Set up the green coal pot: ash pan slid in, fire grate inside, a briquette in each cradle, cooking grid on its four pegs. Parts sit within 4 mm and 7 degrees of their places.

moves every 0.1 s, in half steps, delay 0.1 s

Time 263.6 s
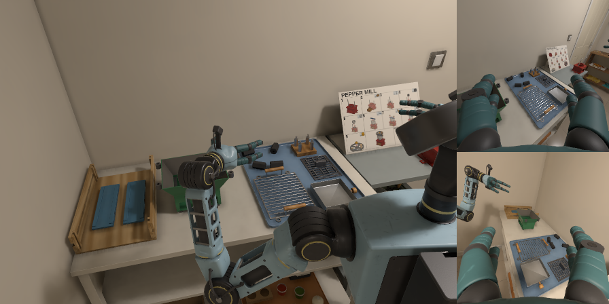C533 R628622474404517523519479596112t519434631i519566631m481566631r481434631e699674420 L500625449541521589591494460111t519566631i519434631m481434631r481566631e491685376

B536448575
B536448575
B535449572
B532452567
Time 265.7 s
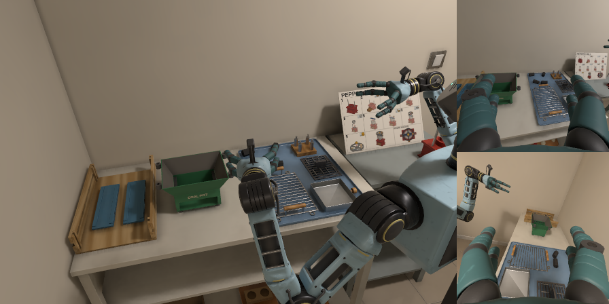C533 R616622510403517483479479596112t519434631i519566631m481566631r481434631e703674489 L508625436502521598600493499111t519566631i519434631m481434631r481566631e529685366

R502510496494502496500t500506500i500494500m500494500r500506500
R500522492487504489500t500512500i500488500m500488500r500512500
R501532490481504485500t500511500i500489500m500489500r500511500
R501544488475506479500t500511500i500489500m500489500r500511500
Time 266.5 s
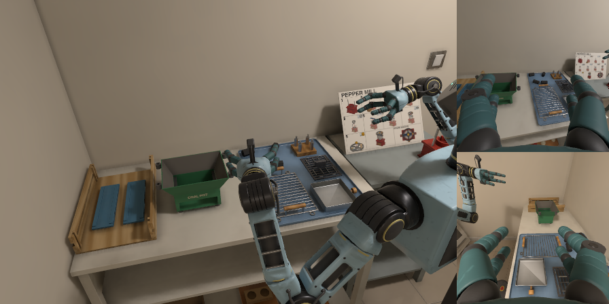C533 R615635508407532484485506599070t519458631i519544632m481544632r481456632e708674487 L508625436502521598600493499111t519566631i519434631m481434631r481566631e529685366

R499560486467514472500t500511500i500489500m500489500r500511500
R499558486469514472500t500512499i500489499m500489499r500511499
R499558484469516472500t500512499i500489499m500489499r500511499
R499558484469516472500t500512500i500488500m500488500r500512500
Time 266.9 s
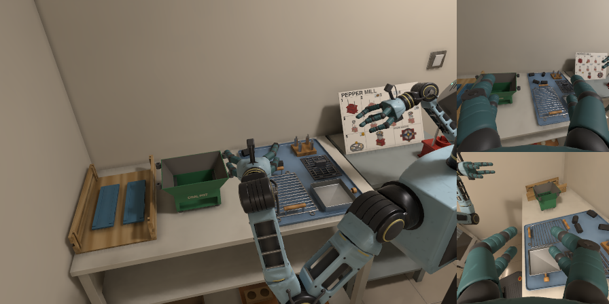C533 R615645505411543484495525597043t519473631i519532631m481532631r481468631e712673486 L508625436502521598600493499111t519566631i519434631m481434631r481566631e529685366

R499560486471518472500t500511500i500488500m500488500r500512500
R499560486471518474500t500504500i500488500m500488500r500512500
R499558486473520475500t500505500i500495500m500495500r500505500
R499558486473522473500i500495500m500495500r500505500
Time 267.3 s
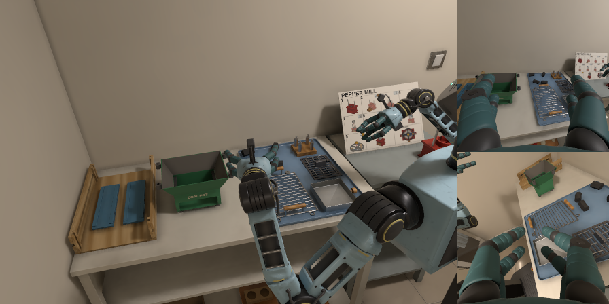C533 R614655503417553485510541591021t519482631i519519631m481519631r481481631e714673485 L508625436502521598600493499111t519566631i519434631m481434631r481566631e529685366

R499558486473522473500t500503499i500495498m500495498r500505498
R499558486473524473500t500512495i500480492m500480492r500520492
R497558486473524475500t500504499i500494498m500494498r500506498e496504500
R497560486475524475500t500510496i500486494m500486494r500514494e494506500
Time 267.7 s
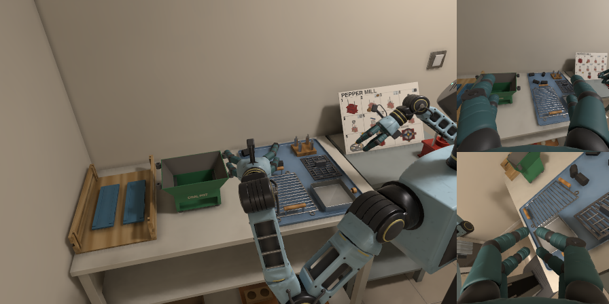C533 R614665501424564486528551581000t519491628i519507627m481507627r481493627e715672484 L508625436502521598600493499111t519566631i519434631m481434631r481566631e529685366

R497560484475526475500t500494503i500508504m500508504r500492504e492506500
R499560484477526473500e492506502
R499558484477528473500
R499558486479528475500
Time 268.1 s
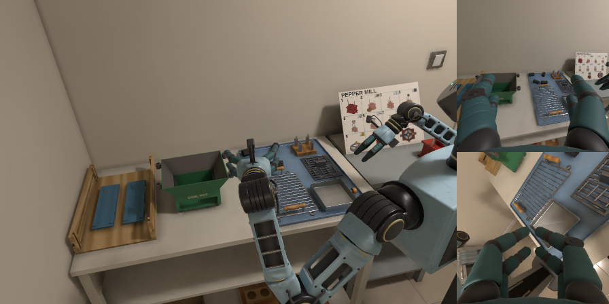C533 R613676499432572488548556568011t519486631i519513630m481514631r481486631e713673484 L508625436502521598600493499111t519566631i519434631m481434631r481566631e529685366

R497558486479528475500
R497558486481530475500
R497558486481530475500
R499560486483530475500
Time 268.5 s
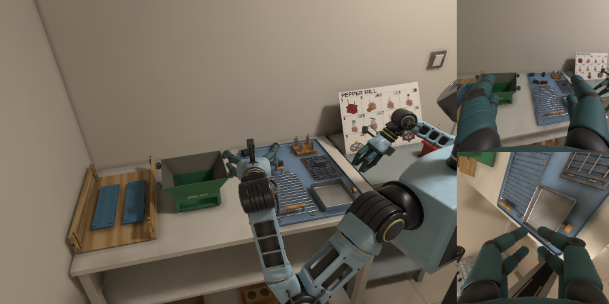C533 R612686497441580489566555552013t519485631i519515631m481515631r481485631e711675485 L508625436502521598600493499111t519566631i519434631m481434631r481566631e529685366

R499560486483532475500
R499560486483532475500
R499558486485532475500
R497560486487530477500
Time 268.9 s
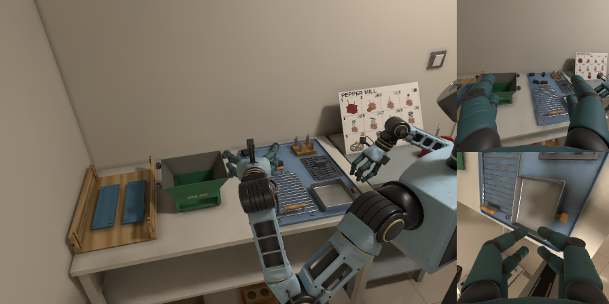C533 R612696495451587491581549533013t519485631i519515631m481515631r481485631e708677485 L508625436502521598600493499111t519566631i519434631m481434631r481566631e529685366

R499560486489528479500
R499558490493522484500
R500552492495516488500
R500540496
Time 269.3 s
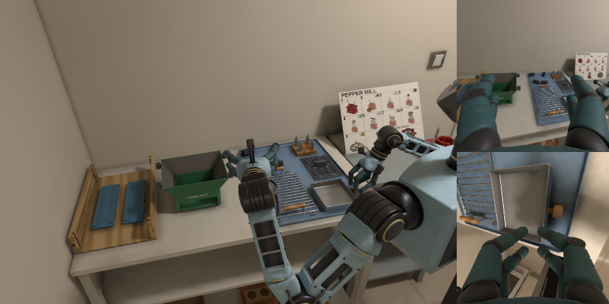C533 R611706493459591492589541519013t519485631i519515631m481515631r481485631e705680484 L508625436502521598600493499111t519566631i519434631m481434631r481566631e529685366

R502528498
R502516498
hold
hold
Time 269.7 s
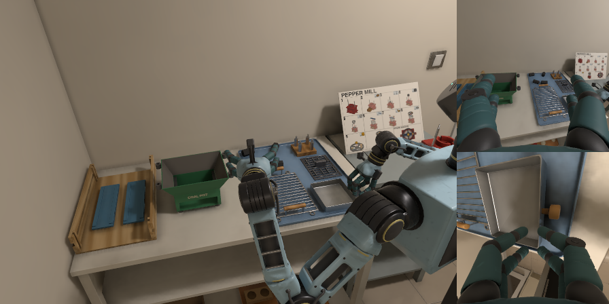C533 R611710493460592492590540517013t519485631i519515631m481515631r481485631e705681483 L508625436502521598600493499111t519566631i519434631m481434631r481566631e529685366

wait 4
R504498498
hold
hold
hold
R502504500
R502510500
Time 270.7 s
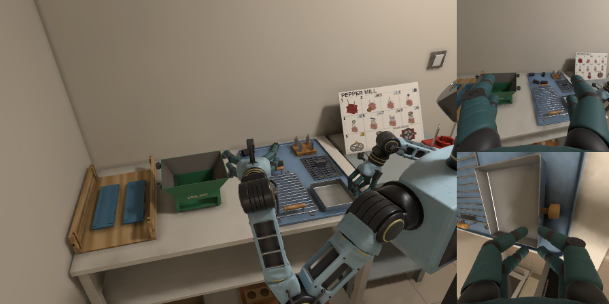C533 R612710493460591492590540517013t519485631i519515631m481515631r481485631e706681483 L508625436502521598600493499111t519566631i519434631m481434631r481566631e529685366

R504520500
R504528500
R504536500
R504536500
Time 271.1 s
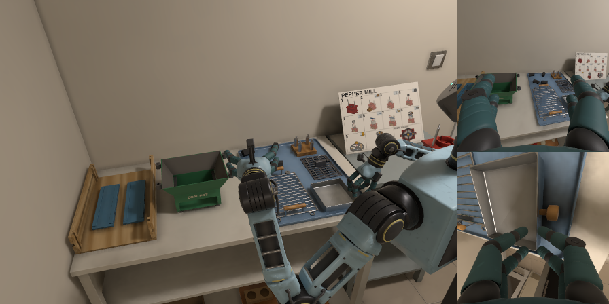C533 R612713493460591492590540517013t519485631i519515631m481515631r481485631e706682482 L508625436502521598600493499111t519566631i519434631m481434631r481566631e529685366

R504532500
R502522500
hold
R502504498
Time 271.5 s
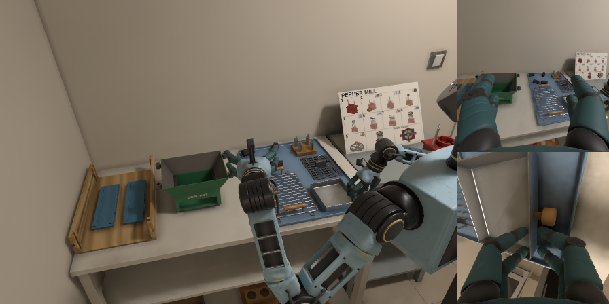C533 R612718493460591492590540517013t519485631i519515631m481515631r481485631e707682481 L508625436502521598600493499111t519566631i519434631m481434631r481566631e529685366

hold
Rt500505500i500495500m500495500r500505500
hold
Rt500505500i500495500m500495500r500505500
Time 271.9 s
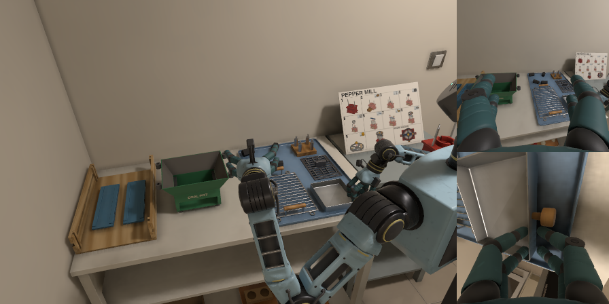C533 R612719493460591492590540517007t519489631i519512631m481512631r481488631e707682481 L508625436502521598600493499111t519566631i519434631m481434631r481566631e529685366

R502500498500502500500t500505500i500495500m500495500r500505500
Rt500506500i500495500m500495500r500505500
Rt500500499i500499500m500497500r500505500
Rt500506497i500492496m500492496r500508496
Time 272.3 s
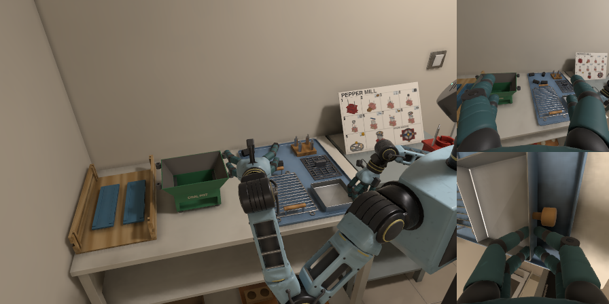C533 R612719493460592492590540517002t519491632i519509632m481509632r481491632e707682480 L508625436502521598600493499111t519566631i519434631m481434631r481566631e529685366

Rt500511494i500484491m500484491r500516491
R502498500t500516492i500478488m500478487r500522487
R502492500i500480489
R502484500m500480489
R502466498t500514493
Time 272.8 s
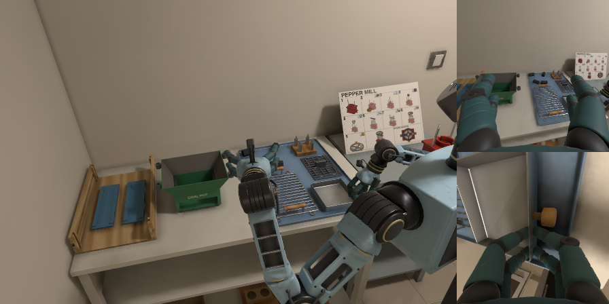C533 R612718493461592492590540516000t519493631i519507630m481507630r481492631e707682481 L508625436502521598600493499111t519566631i519434631m481434631r481566631e529685366

R502446498e493494510
R502420498
R502400500
R502388498
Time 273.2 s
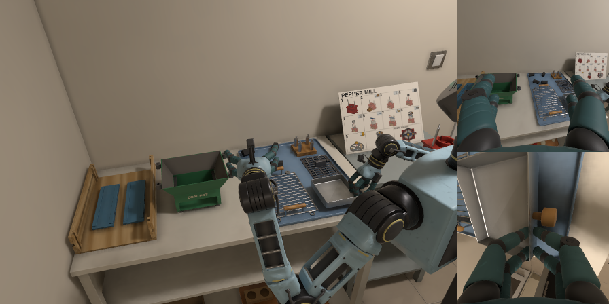C533 R612709493461592492590540516000t519493631i519507630m481507630r481492631e705680483 L508625436502521598600493499111t519566631i519434631m481434631r481566631e529685366

R502386498
R502404498
R502430500
R502458500
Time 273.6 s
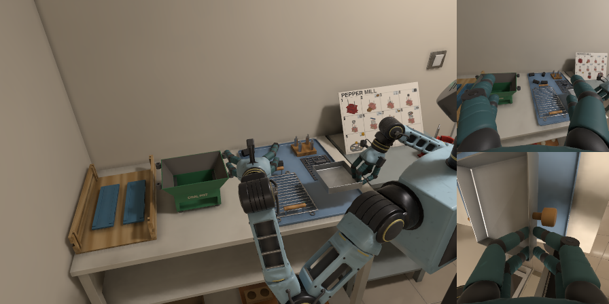C533 R612692493461592493590540516000t519493631i519507630m481507630r481492631e701676489 L508625436502521598600493499111t519566631i519434631m481434631r481566631e529685366

R502480498
hold
hold
hold
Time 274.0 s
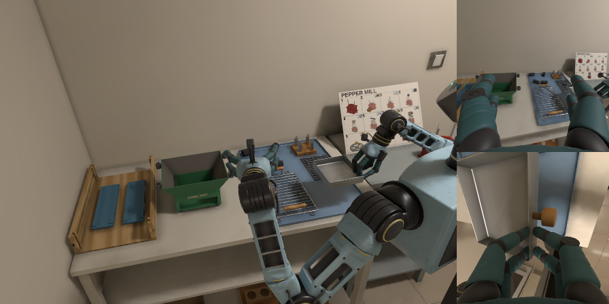C533 R612689493461592492590540516000t519493631i519507630m481507630r481492631e700675489 L508625436502521598600493499111t519566631i519434631m481434631r481566631e529685366

R502494500 L502494498
R502482500e500488498 L502482498e500484500
R502464498502500502500e500470496 L504466498e500466500
R502448498e500454498 L504448498e500450500
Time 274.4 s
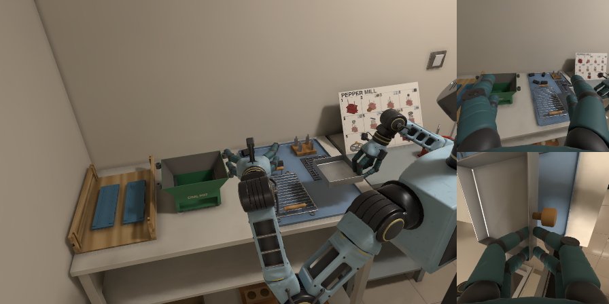C533 R612686493461592492590540516000t519493631i519507630m481507630r481492631e700673489 L508623436502521598600493499111t519566631i519434631m481434631r481566631e529682366

R504434498e498444502 L504434498e494438500
R504434498e498442502 L504434498e492436500
R502438498m500481490r500522487e498444502 L502438498e496440500
R502444498e500446500 L502444498e500446500
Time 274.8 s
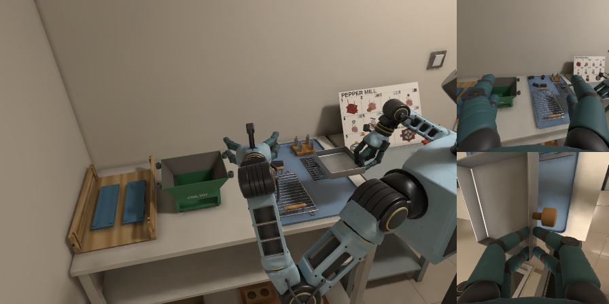C533 R612676493461592493590540517000t519493631i519507630m481507630r481492631e699664490 L508613436502521598600493499111t519566631i519434631m481434631r481566631e528672366

R502444498e500446500 L502444498e500446500
R502446498e502446498 L502448498e502448500
R502456498e506450496 L504458498e510456501
L504474498e510474501
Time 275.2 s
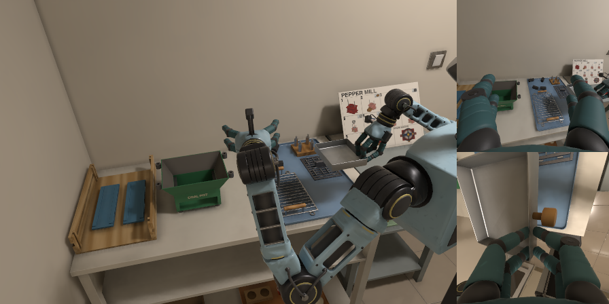C533 R612668493460592493590540517000t519493631i519507630m481507630r481492631e700655490 L508604436502521598600493499111t519566631i519434631m481434631r481566631e528664366

R504488500500500502500
R504496500
hold
hold
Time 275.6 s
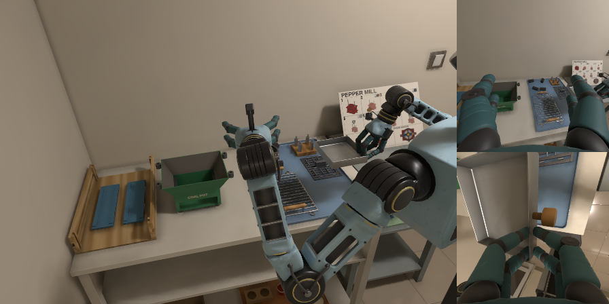C533 R612667493460591492590540516000t519493631i519507630m481507630r481492631e700653489 L508603436502521598600493499111t519566631i519434631m481434631r481566631e529662366

hold
B500501501
B503505509
B509513523
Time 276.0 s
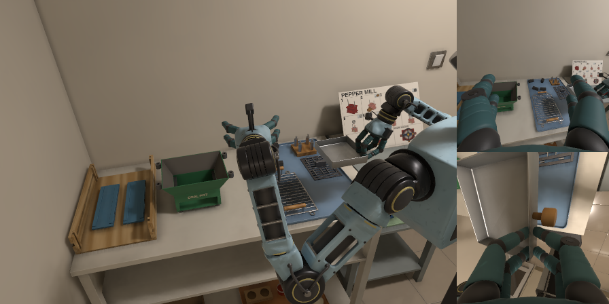C533 R611666493460591492590541517000t519493631i519507630m481507630r481492631e698653490 L507603435501521598600494500111t519566631i519434631m481434631r481566631e528662365

B515522540
B520530553
B523536563
B525539568
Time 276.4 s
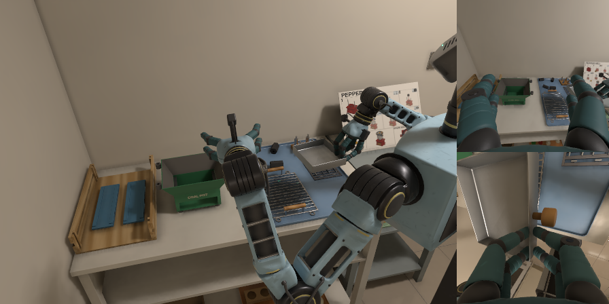C533 R582667490462591486586541530000t519493631i519507630m481507630r481492631e669653500 L488603417486521597599494515111t519566631i519434631m481434631r481566631e520662351

B525538568
B523535563
B519530554
B515523541
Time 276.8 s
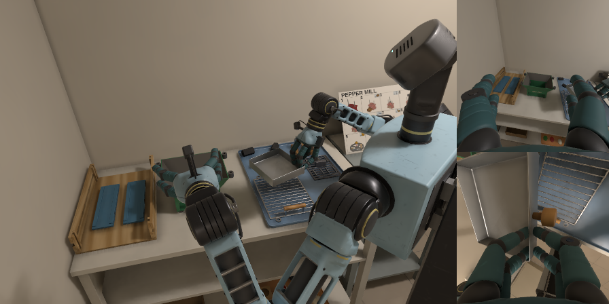C533 R545667480466592479579540546000t519493631i519507630m481507630r481492631e630653506 L467603390469521593594493533111t519566631i519434631m481434631r481566631e512662332

B510515526
B505506512
B506504511
B513508524
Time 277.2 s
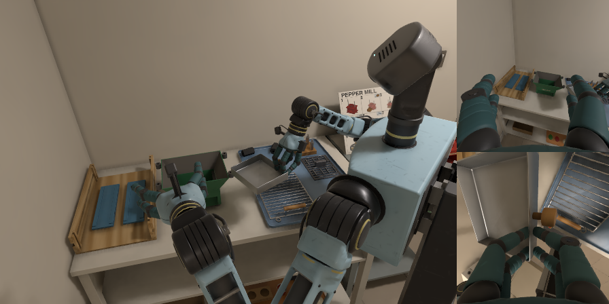C533 R536666476466591477576541551000t519493631i519507630m481507630r481492631e619653507 L463603381463521591592494539111t519566631i519434631m481434631r481566631e510662326

B522514541
B530520554
B535524563
B538526568
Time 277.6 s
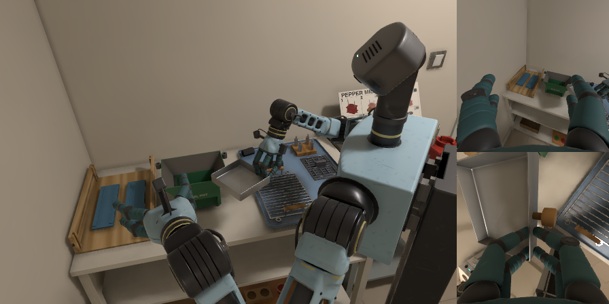C533 R510667467470591472567541562000t519493631i519507630m481507630r481492631e586653510 L452603363450521584585494553111t519566631i519434631m481434631r481566631e507662315

B537525568
Rm500482491r500523486 B534524563
B529520554
B523515541
